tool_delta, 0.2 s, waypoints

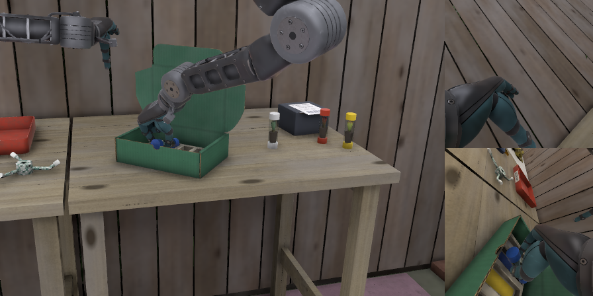R -147 409 1162, 18 90 41, -91 -1 42, 13, tips 15 26 124, 15 64 125, 6 45 63, -10 43 56. L -308 206 1375, 6 71 70, -6 70 -71, 96, tips 15 12 123, 21 -106 124, 4 -106 125, -13 -107 122. Base. Camera 458, 1 34 94, 100 -3 0

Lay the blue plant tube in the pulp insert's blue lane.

R503499512500490500487t500511497i502490498m500500500r500500500 L501500501499500499500i500500500m500500500 B500500500
